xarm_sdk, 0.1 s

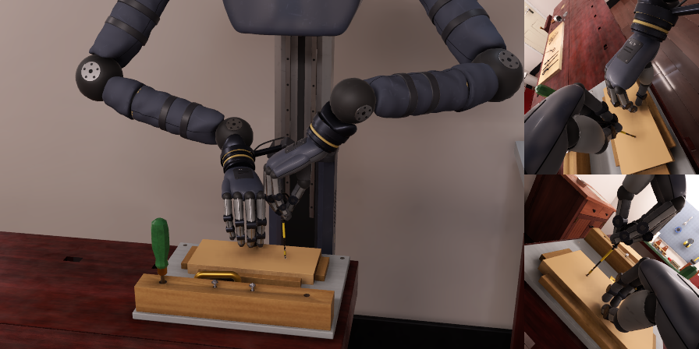R 430 -1 37, 36 14 -92, 87 32 38, 1, tips 15 39 123, 21 55 125, 4 55 125, -12 56 122, -27 58 110. L 456 62 113, 0 1 -100, -11 99 1, 0, tips 12 -48 121, 20 -48 124, 2 -49 124, -12 -47 121, -28 -49 109. Base. Camera 1688 273 652, -91 -19 -36, -20 98 -1
right.set_servo_cartesian([430.4, -1.3, 37.1, 157.4, -0.2, 110.3])
right.set_gripper_position(11)
right.move_thumb(14.7, 38.9, 123.5)
right.move_index(20.9, 55.3, 125.3)
right.move_middle(4.3, 54.9, 124.8)
right.move_ring(-12.4, 56.0, 121.6)
right.move_little(-27.5, 57.7, 109.6)
left.set_servo_cartesian([455.5, 61.7, 113.2, 179.6, 0.0, -173.4])
left.set_gripper_position(0)
left.move_thumb(12.5, -48.2, 120.9)
left.move_index(20.4, -47.8, 123.7)
left.move_middle(2.0, -48.8, 123.7)
left.move_ring(-12.5, -47.2, 121.4)
left.move_little(-27.8, -48.6, 109.1)
base.move(0.0, 0.0, 0.0)

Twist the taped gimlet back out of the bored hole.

right.set_servo_cartesian([430.2, -3.0, 29.3, 157.9, -0.1, 110.2])
right.set_gripper_position(122)
right.move_thumb(15.0, 26.7, 126.5)
right.move_index(20.8, 55.0, 125.3)
right.move_middle(4.1, 54.4, 124.6)
right.move_ring(-12.5, 56.2, 121.7)
right.move_little(-27.5, 58.2, 109.7)
left.set_servo_cartesian([454.6, 58.3, 112.1, 179.6, 0.0, -148.4])
left.move_thumb(21.2, -77.3, 102.9)
left.move_index(18.8, -28.7, 113.6)
left.move_middle(5.7, -37.1, 117.8)
left.move_ring(-12.3, -45.0, 121.0)
left.move_little(-27.8, -48.5, 109.1)
